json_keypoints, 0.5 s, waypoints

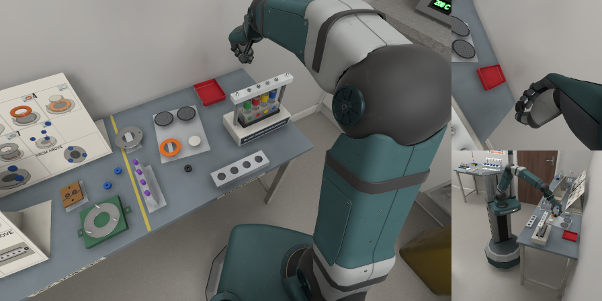R 631 281 1042, 33 -22 -92, 58 81 1, 19, tips 15 28 124, 24 65 126, 6 60 125. Base. Camera 7 190 1462, 51 13 -85, 25 -97 0
{"arm": {"points": [590.4, 308.1, 1151.5, 619.3, 265.5, 1041.3, 641.9, 297.2, 1041.9], "thumb": [15.5, 28.2, 123.9], "index": [23.8, 64.5, 125.7], "middle": [5.7, 59.9, 124.6]}, "base": [0.0, 0.0, 0.000]}

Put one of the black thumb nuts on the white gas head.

{"arm": {"points": [589.8, 200.0, 1138.9, 630.6, 154.9, 1034.7, 646.3, 173.4, 1035.7], "thumb": [16.5, 36.5, 121.8], "index": [22.5, 57.4, 123.7], "middle": [5.7, 57.1, 123.4]}, "base": [-0.1, 0.0, 0.001]}
